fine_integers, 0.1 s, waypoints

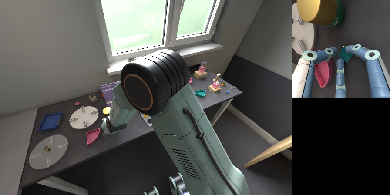R 499 233 26, 53 22 -82, -76 -31 -58, 23, tips 0 -17 146, 18 8 146, -19 8 147. Base. Camera 54 176 669, 64 -29 -71, -41 -91 0
49917,23278,2628,-21504,14480,-4585,2260,0,-1727,14575,1843,808,14624,-1867,848,14667,0,0,0

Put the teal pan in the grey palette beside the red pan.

49718,23202,3175,-21449,14479,-4577,815,0,-1742,14589,1488,833,14556,-1452,890,14579,-1,0,0
